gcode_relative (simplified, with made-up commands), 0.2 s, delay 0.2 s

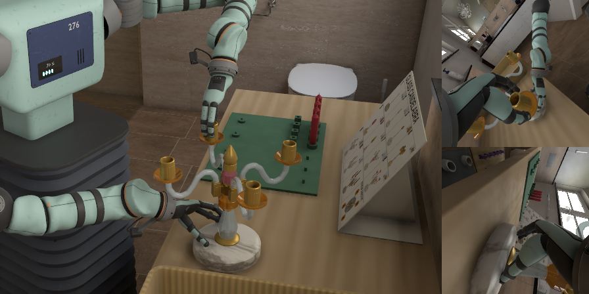R 468 35 37, 80 14 -59, -12 99 8, 79, tips 3 -6 103, 13 87 105, 3 84 106. L 403 121 244, 1 -2 -100, -39 92 -2, 43, tips 13 -11 105, 20 -67 105, 6 -67 106. Base. Camera 1036 -834 818, -47 74 -48, 84 55 2

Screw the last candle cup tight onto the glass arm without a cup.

T1 G91 G1 X0.0 Y0.0 Z0.0 A0.0 B0.0 C0.0 S63.6
T2 G91 G1 X0.5 Y-0.2 Z0.2 A-0.5 B0.9 C22.9 S42.7
T2 M100 (thumb) -0.2 -1.8 0.0
T2 M100 (index) 0.0 1.2 0.0
T2 M100 (middle) 0.0 1.0 0.0
